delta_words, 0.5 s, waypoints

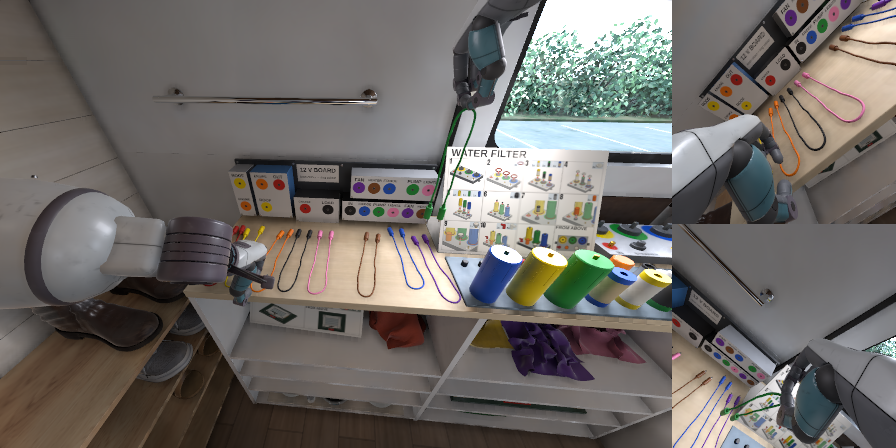R 242 64 443, 21 98 -2, 8 0 100, 0, tips 24 51 134, 28 67 135, 9 56 78. L -205 432 349, -20 98 2, -8 1 -100, 16, tips 24 -33 133, 26 -84 135, 9 -54 93. Base. Head 0 35. Camera 453, 0 58 81, 100 0 0

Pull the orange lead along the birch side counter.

R right 0t501506497i501496498m500500500 L up 31 close 1t500500500i500500500m500500499 B500500500
